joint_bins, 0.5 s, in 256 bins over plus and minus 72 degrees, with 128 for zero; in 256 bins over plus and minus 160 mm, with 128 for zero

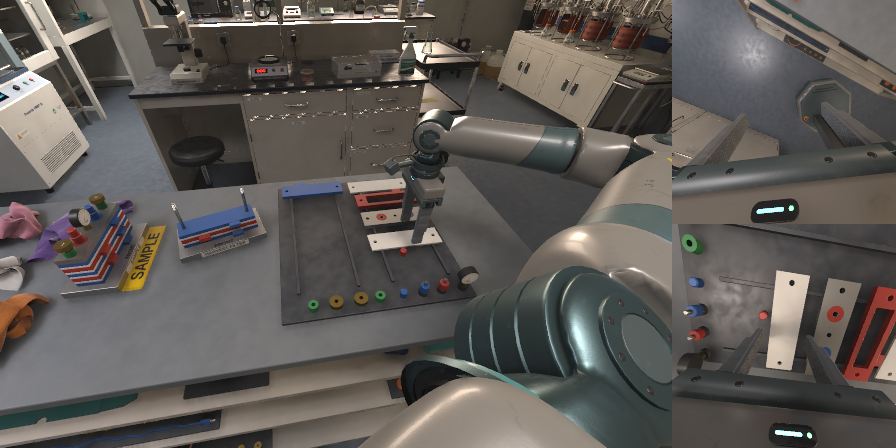R joints 116 97 -120 117 86 -88 145, 383 -578 59, 0 0 -100, 83 -56 0, 73. L joints 136 68 -95 121 -54 112 -121, 385 377 381, -1 0 -100, 0 -100 0, 128. Torso joints 705. Base. Head -43 42. Camera 114 -58 577, 54 -51 -68, -69 -73 0

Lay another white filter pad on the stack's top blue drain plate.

123 127 125 127 125 135 128 146 128 128 128 128 128 128 128 255 128 128 128 128 128 128
